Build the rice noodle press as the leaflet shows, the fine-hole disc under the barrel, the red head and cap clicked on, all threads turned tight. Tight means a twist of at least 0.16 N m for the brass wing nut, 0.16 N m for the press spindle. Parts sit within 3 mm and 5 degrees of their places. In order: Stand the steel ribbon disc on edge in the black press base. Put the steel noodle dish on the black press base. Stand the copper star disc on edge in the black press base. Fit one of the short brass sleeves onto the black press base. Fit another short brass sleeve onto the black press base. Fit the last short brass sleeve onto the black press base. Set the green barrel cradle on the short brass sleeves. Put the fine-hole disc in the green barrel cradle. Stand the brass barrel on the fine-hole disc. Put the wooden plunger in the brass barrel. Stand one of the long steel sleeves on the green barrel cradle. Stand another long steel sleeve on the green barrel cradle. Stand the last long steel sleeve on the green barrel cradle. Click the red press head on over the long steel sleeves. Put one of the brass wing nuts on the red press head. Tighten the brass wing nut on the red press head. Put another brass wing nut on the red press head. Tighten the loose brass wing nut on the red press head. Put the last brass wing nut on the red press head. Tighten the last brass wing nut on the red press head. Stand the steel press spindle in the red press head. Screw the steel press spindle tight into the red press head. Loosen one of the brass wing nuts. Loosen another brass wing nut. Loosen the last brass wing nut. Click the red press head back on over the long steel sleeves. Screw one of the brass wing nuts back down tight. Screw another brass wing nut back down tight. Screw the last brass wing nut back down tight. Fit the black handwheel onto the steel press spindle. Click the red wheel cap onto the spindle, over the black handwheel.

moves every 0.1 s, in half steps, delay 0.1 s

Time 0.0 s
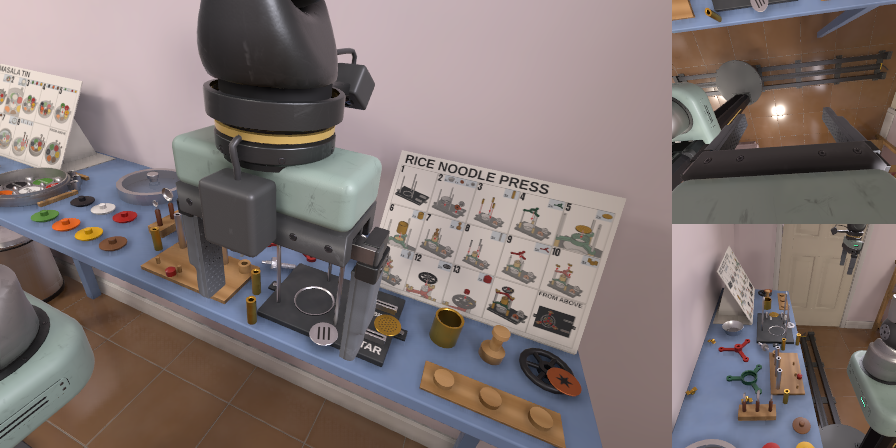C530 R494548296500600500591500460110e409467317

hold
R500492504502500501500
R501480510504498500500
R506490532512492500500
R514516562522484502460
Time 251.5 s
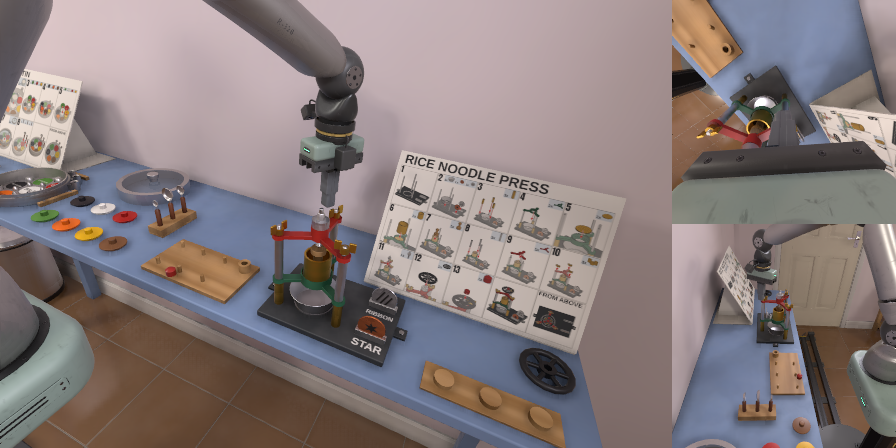C530 R503575395500600500577500564000e438480343

hold
R493500477
R488500455
R505498449
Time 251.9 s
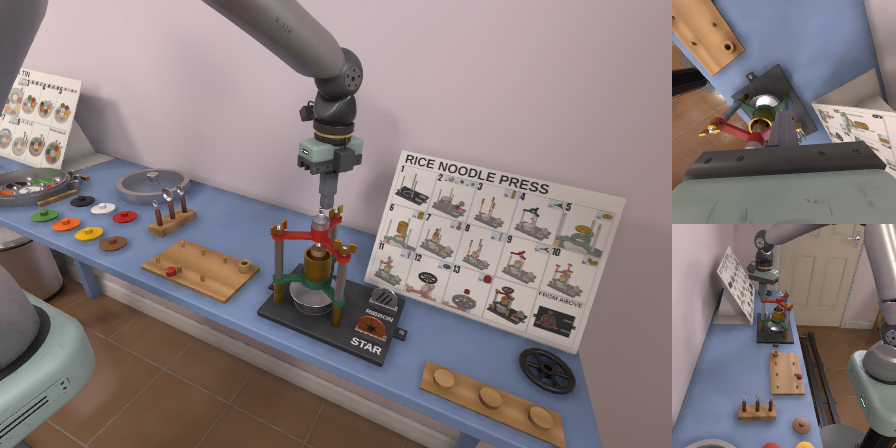C530 R502576391500600500577500564000e437480342

R527500460e511502478
R545500476
R550500498
R542502528
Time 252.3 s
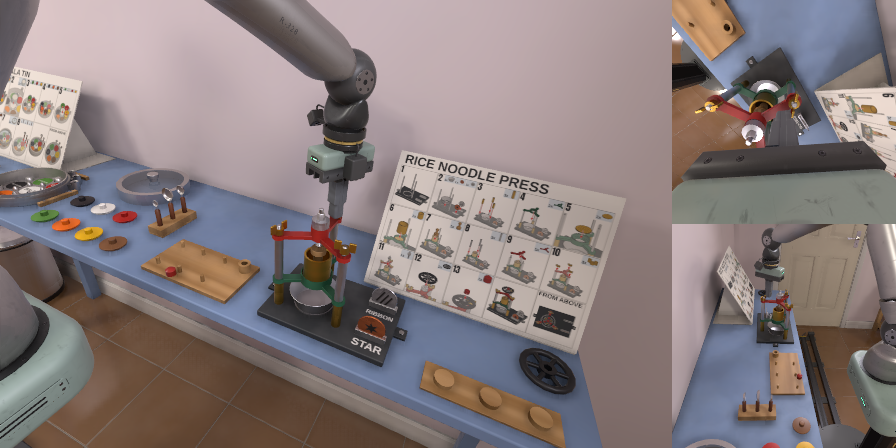C530 R508575384500600500577500564000e439479338

R526500542
R499500548
R473500544
R457500525
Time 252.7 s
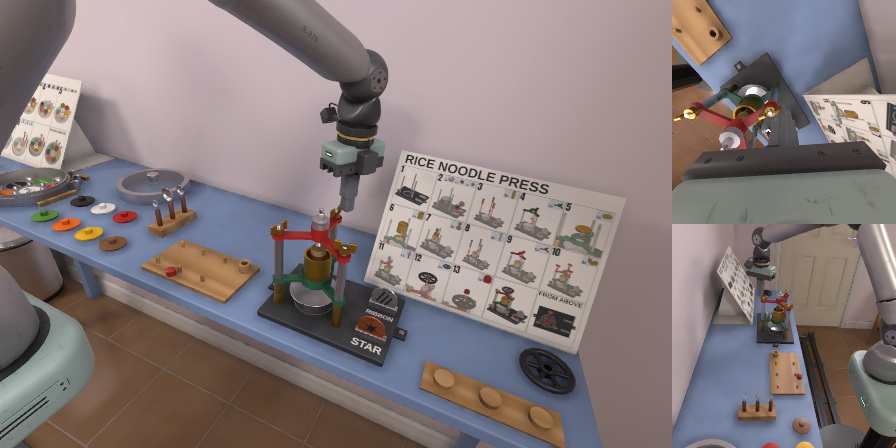C530 R511575392500600500577500564000e444484342

R449500504
R456498476
R469498458
R500498451
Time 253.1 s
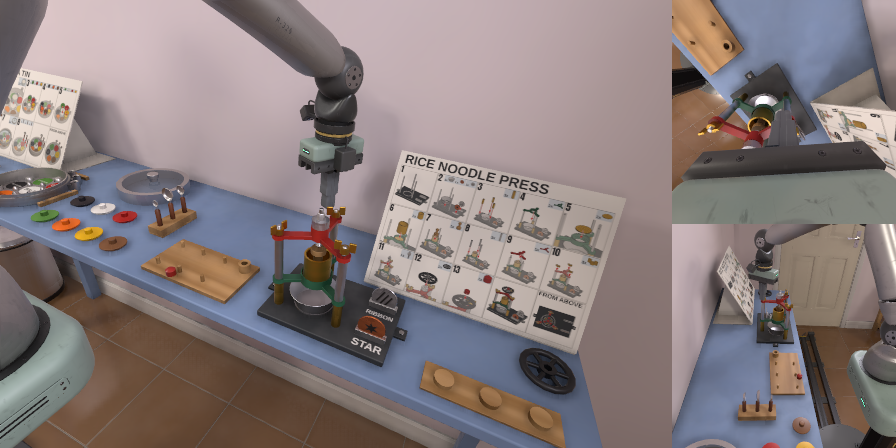C530 R502575392500600500577500564000e438480342

R524500456
R542500474
R551500493
R545502523
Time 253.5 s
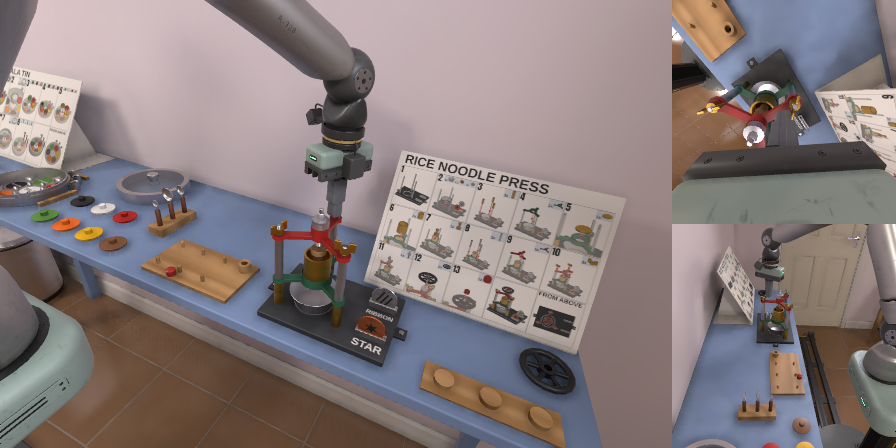C530 R508575384500600500577500564000e438479338

R529500541
R503500549
R476500547
R459498529
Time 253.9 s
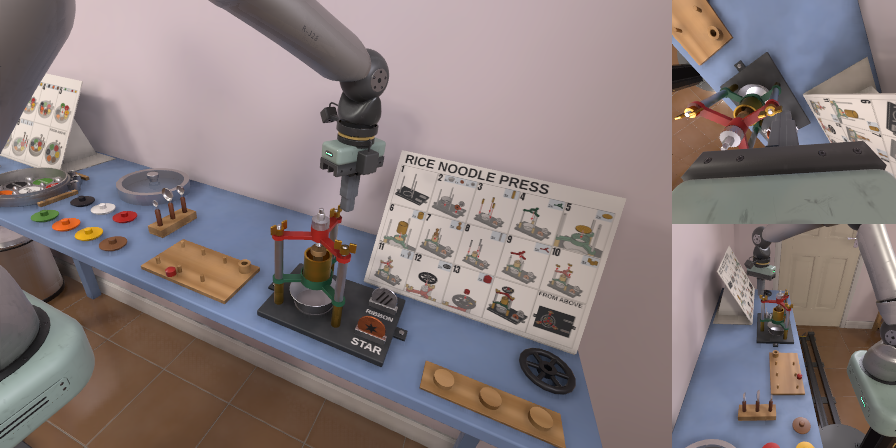C530 R512575392500600500577501564000e444484342

R448498508
R455498477
R468500460
R495500450
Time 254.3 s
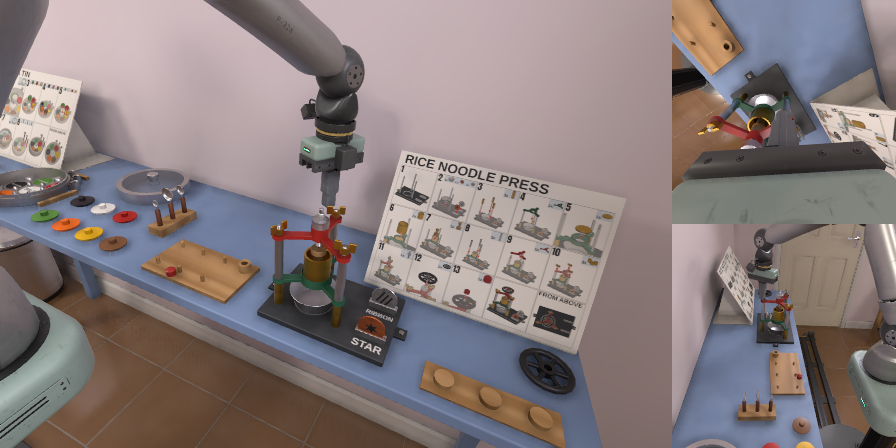C530 R502575392500600500577500564000e438480342

R522500452
R541500471
R549500492
R543500521
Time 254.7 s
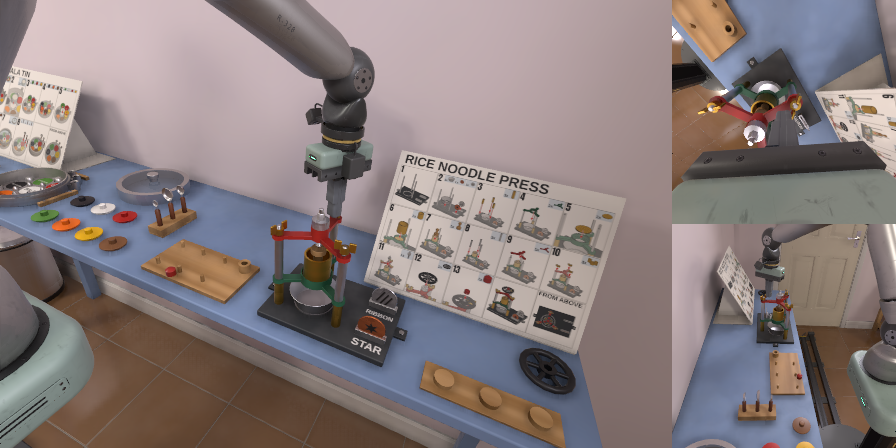C530 R507575384500600500577500564000e438479338

R532500540
R508500549
R481500547
R460498532
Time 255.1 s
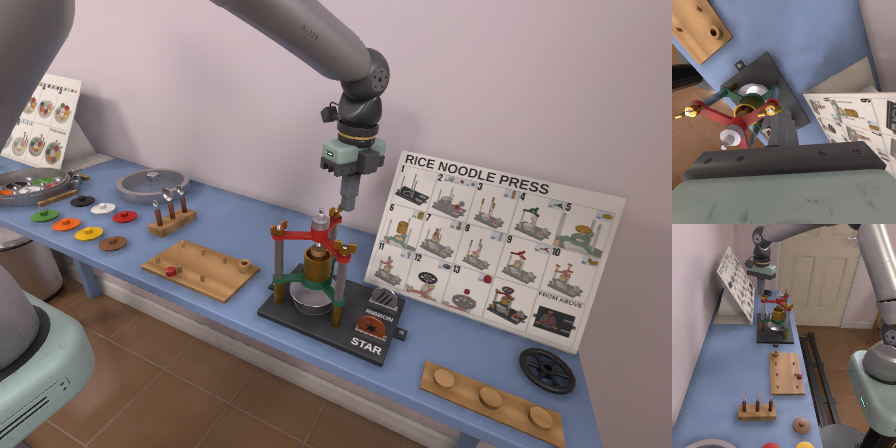C530 R512575392500600500577501564000e443484342

R448500513
R453498481
R467500461
R492500451
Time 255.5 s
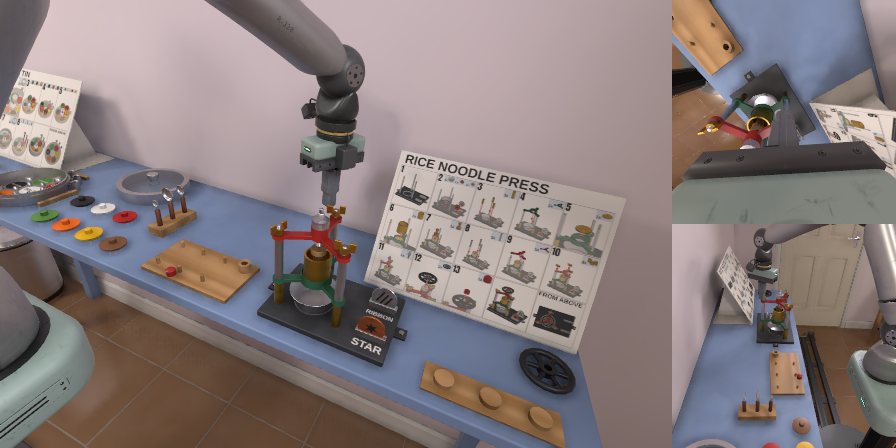C530 R502575392500600500577500564000e438480342

R517500452
R539498467
R545498483
R512498491
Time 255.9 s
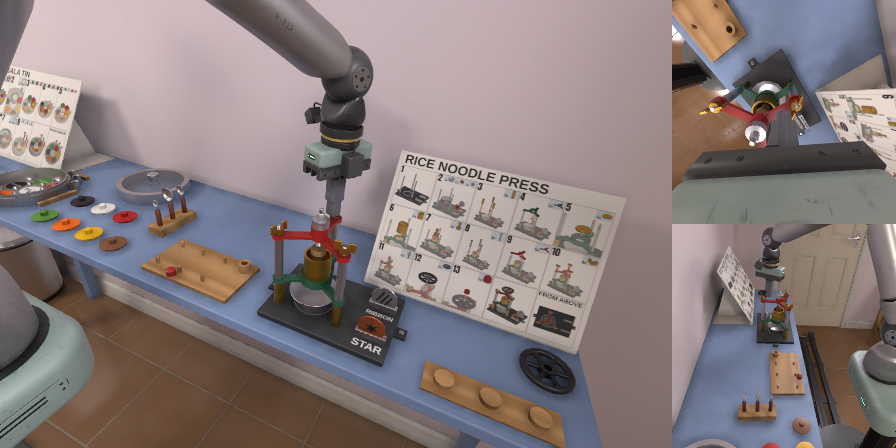C530 R507574384500600500577500564000e437479339

R476498485
R474496489
R492500498
R500502500
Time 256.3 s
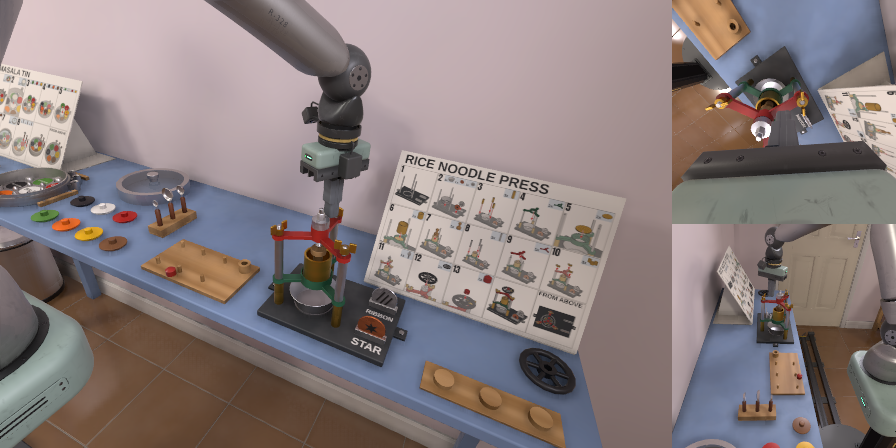C530 R505574382500600500577500564000e436478337

hold
R500496500
R500480500
R498460499500502500500
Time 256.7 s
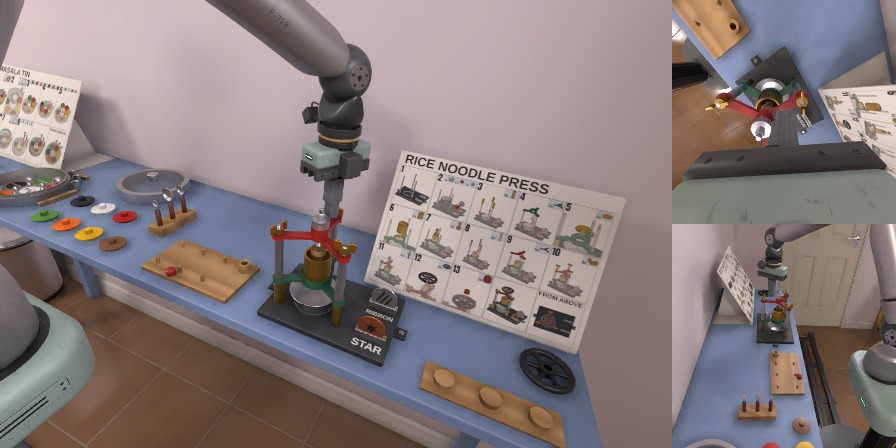C530 R505573382500600500577500564000e436478337

R495448497500520500500
R491448495500542500540
R484462492500568500540
R477476491500590500538
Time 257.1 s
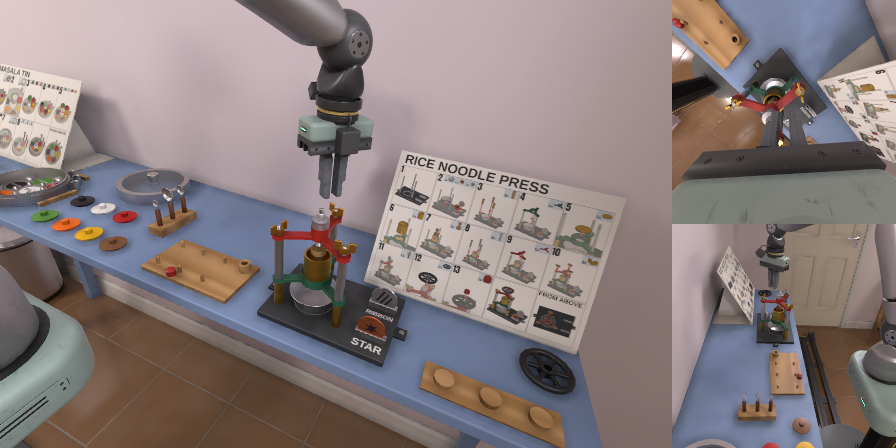C530 R503563381500600500589500545028e431475336

R475484487500600500500
R475488487500602500500
R475490487499602502500
R475494487499602502500
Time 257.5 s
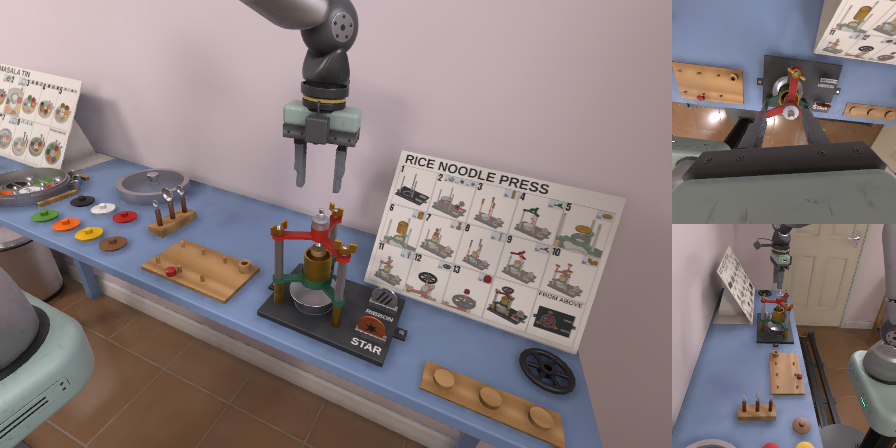C530 R498559378500600500596500472050e423472336

R475496487500602500500
R475500487500602500500
R475506487500600500500
R477510488500602500500
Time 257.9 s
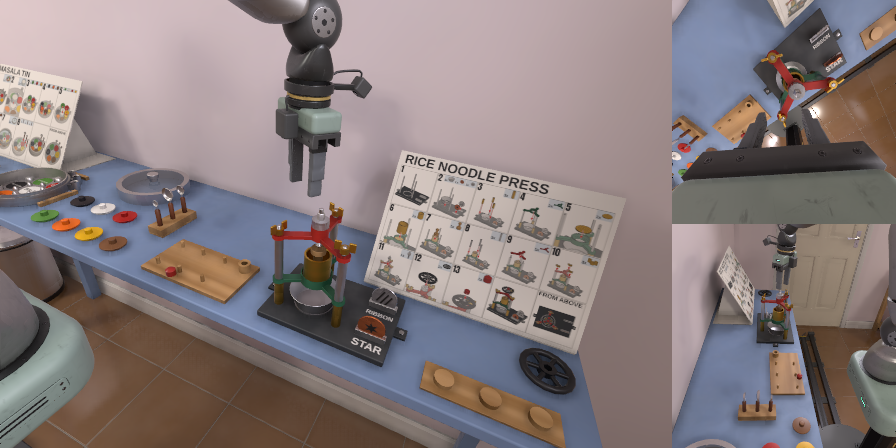C530 R492559376500600500548500412050e417470336

R475514487500602500500
R475520487499602502500
R475526487500600500500
R477532488500596500500
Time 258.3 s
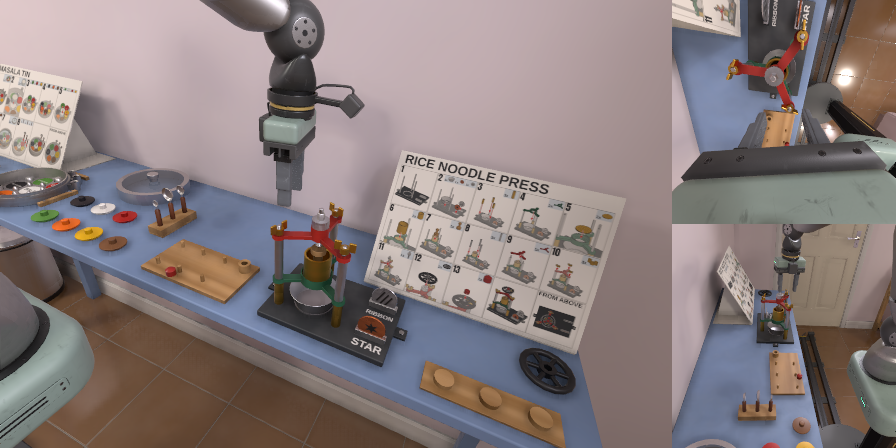C530 R487563373500600500473500404050e413469335

R482542491500576500500
R489552495500550500500
R495552497500526500500
R497544498e520506505
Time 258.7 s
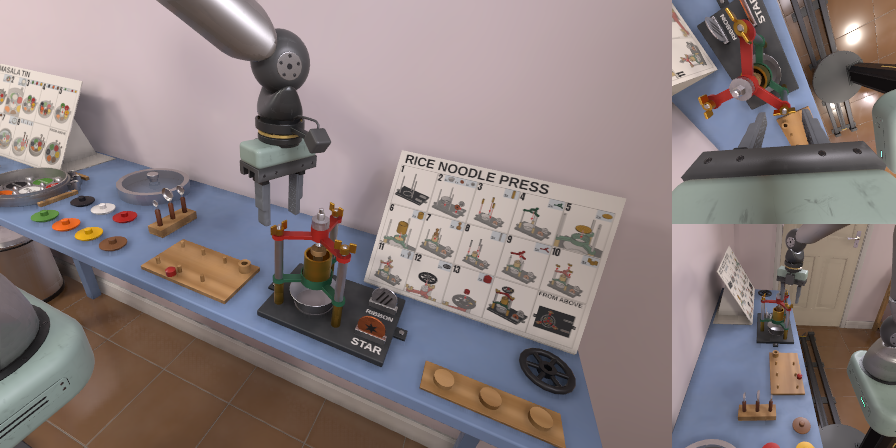C530 R483573371500600500430500429050e413469336

R498526499
R500510500
hold
R500502500
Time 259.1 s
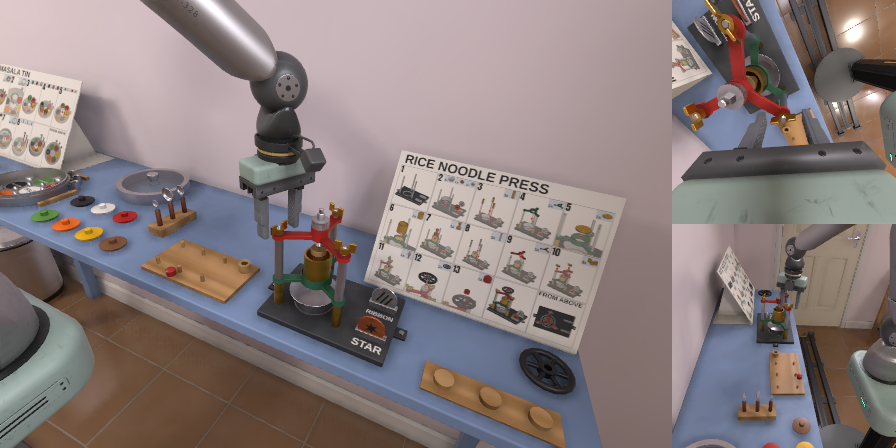C530 R483578371500600500429500430050e415469337

hold
hold
R500500500500500500460
R500500500500500500460
R500500500500500500460
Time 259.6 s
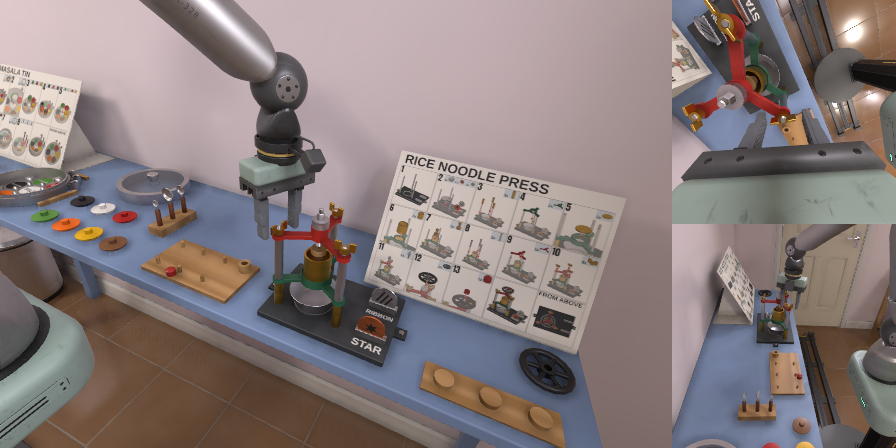C530 R483578371500600500429500430049e415469337

R498500499500500500490
R498500499500496500490
R498500499500484500490
R498500499500470500500
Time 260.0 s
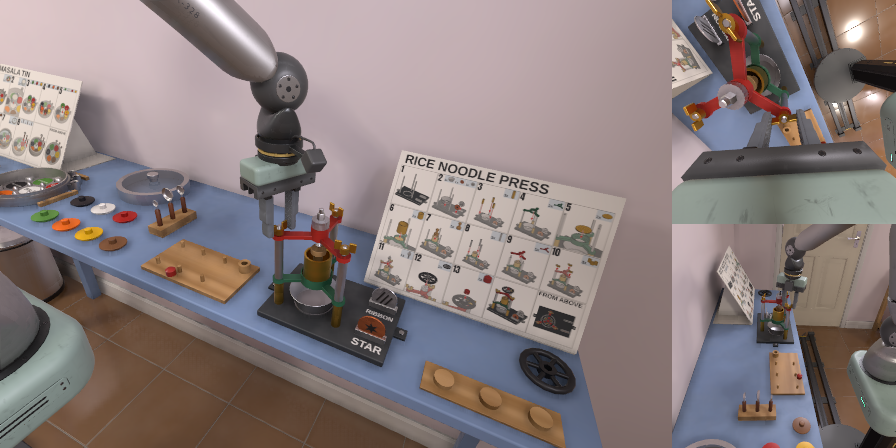C530 R483578371500600500430500429035e415469337

R498500499500464500500
R498500499500460500500
R498500499499444502500
R498500499499426502500
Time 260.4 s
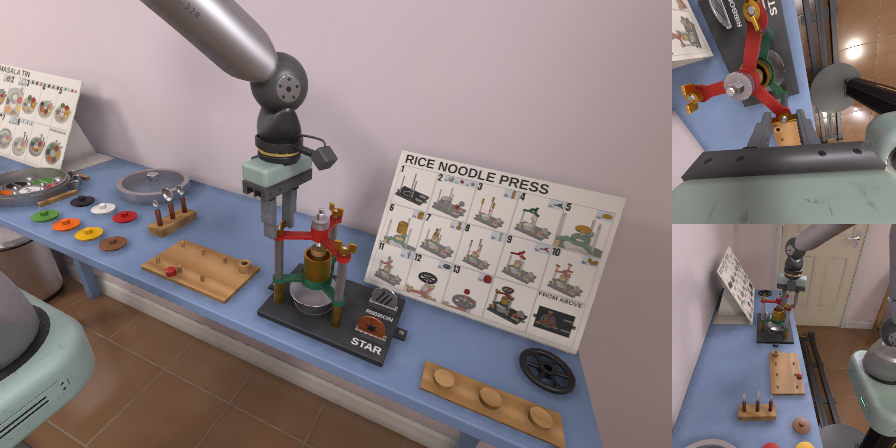C530 R483578371500600500450500413035e416469336

R498500499499418502500
R499500497499418502500
R499500497499418502500
R498500496499424502500
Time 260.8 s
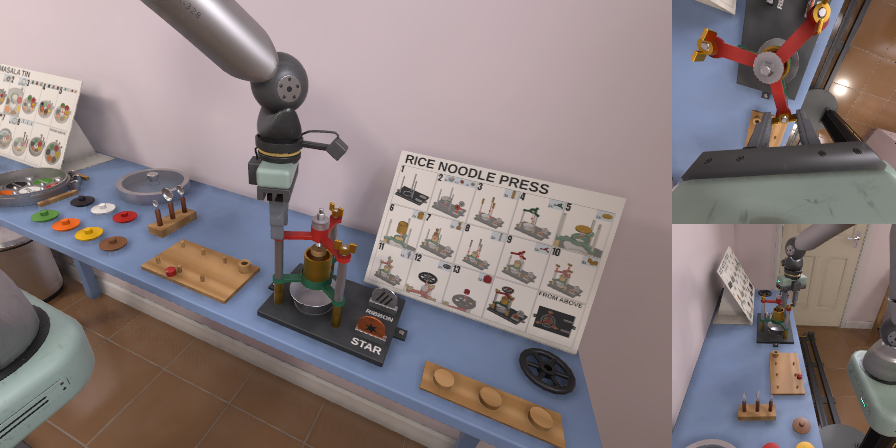C530 R483578371500600500506500400035e416469335

R498500496499452502500
R498500496499482502500
hold
hold
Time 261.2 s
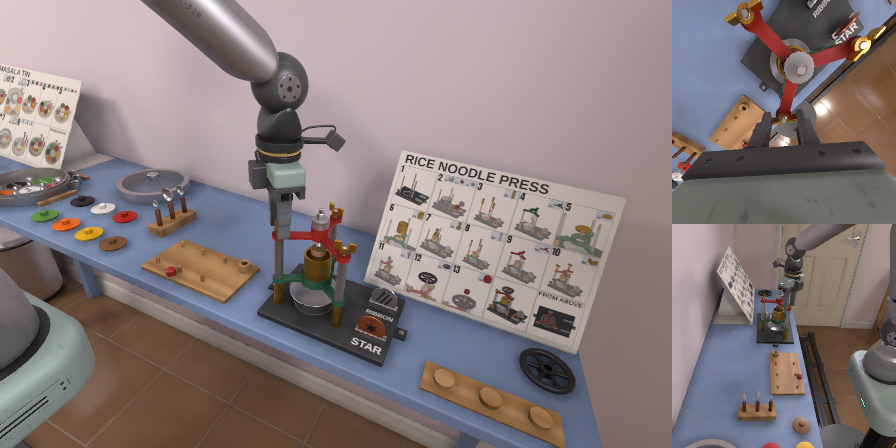C530 R483578372500600500542500409035e417469335

R500500500500500500500
hold
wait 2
R500500500500500500515
hold
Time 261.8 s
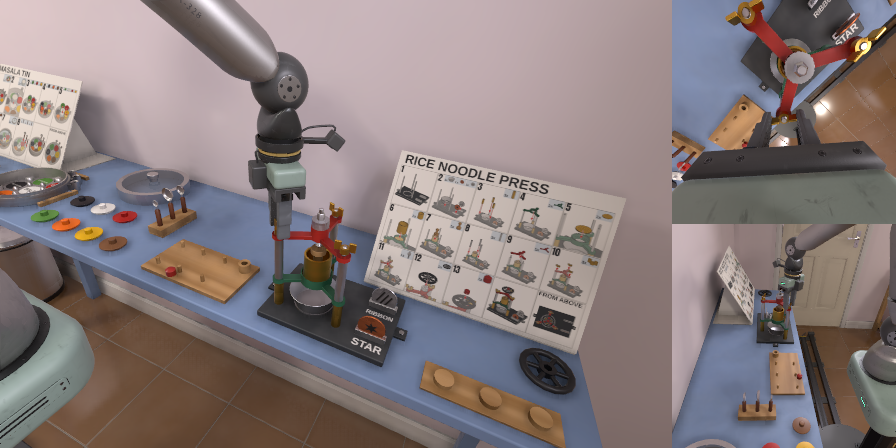C530 R483578372500600500542500409037e417469335

hold
hold
R488494493
R475490487
R473490486
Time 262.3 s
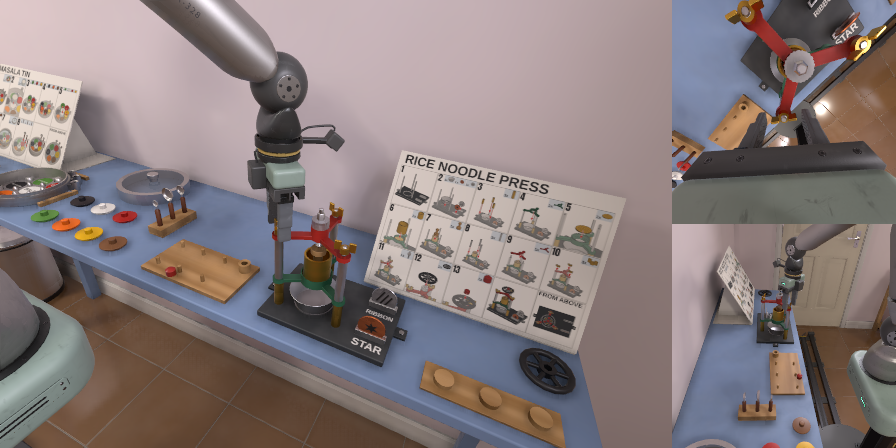C530 R482577371500600500542500409050e416469334

R478492489499500502500
R487496494
hold
hold
